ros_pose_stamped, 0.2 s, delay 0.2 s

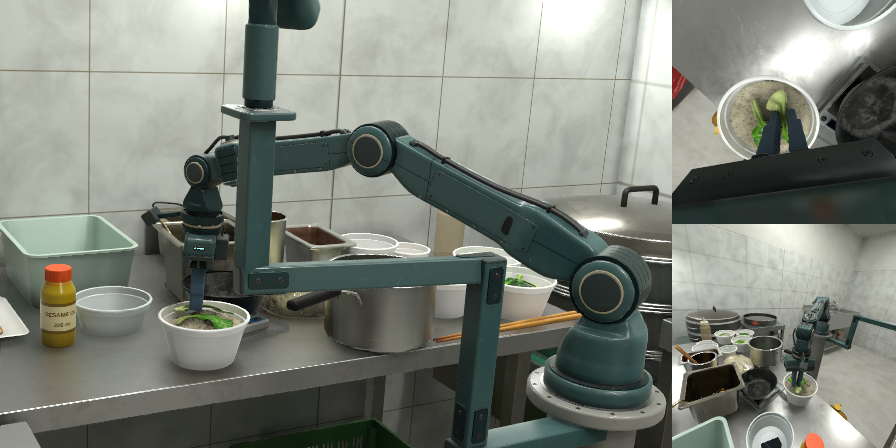R 569 332 891, 3 2 -100, 91 -42 2, 11. Camera -854 919 1409, 84 -50 -24, -49 -87 7
pose: {position: {x: 0.5687, y: 0.3324, z: 0.8913}, orientation: {x: -0.841, y: -0.541, z: -0.020, w: 0.001}}
gripper: {position: 0.0113}

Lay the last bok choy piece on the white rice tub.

gripper: {position: 0.0323}
